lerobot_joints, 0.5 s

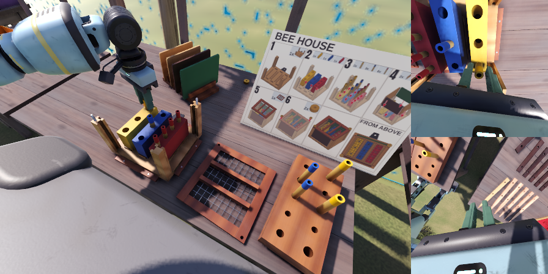R joints 153 65 -99 106 -69 108 -3, 438 -364 302, -1 0 -100, 72 -70 -1, 14. L joints 111 69 -80 105 88 -94 20, 479 403 111, -1 0 -100, 25 97 0, 29. Torso joints 386. Base. Head 29 52. Camera 188 36 482, 55 30 -78, 48 -88 0
{"right_j1.pos": 152.8, "right_j2.pos": 65.1, "right_j3.pos": -98.7, "right_j4.pos": 106.0, "right_j5.pos": -69.2, "right_j6.pos": 107.7, "right_j7.pos": -2.7, "right_grip.pos": 13, "left_j1.pos": 110.8, "left_j2.pos": 69.4, "left_j3.pos": -80.0, "left_j4.pos": 104.6, "left_j5.pos": 88.2, "left_j6.pos": -94.0, "left_j7.pos": 20.2, "left_grip.pos": 26, "t1.pos": 386.0, "forward.pos": 0.0, "left.pos": 0.0, "turn_left.pos": 0.0, "pan.pos": 28.7, "tilt.pos": 51.5}

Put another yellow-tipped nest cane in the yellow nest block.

{"right_j1.pos": 153.0, "right_j2.pos": 65.0, "right_j3.pos": -98.6, "right_j4.pos": 105.9, "right_j5.pos": -69.1, "right_j6.pos": 107.9, "right_j7.pos": -2.7, "right_grip.pos": 13, "left_j1.pos": 118.8, "left_j2.pos": 62.9, "left_j3.pos": -78.5, "left_j4.pos": 109.1, "left_j5.pos": 94.0, "left_j6.pos": -101.3, "left_j7.pos": 29.8, "left_grip.pos": 26, "t1.pos": 384.4, "forward.pos": 0.1, "left.pos": 0.0, "turn_left.pos": 0.0, "pan.pos": 28.6, "tilt.pos": 51.5}
